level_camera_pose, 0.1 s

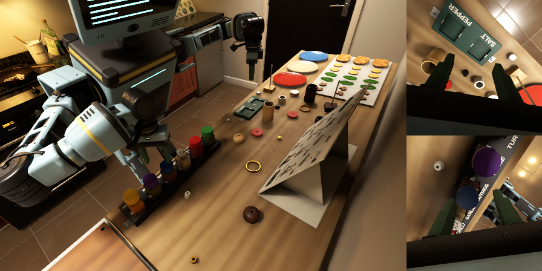R -200 490 493, -1 100 0, -100 -1 0, 58. L 183 457 975, 0 100 -1, 22 1 97, 61. Base. Camera 1479, -7 64 77, 99 10 0
R450622373499600500400499500058 L546614494500600499522501597061 B500500500

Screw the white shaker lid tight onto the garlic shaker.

R441618365499600500400499500058 L558619498501600499484501599061
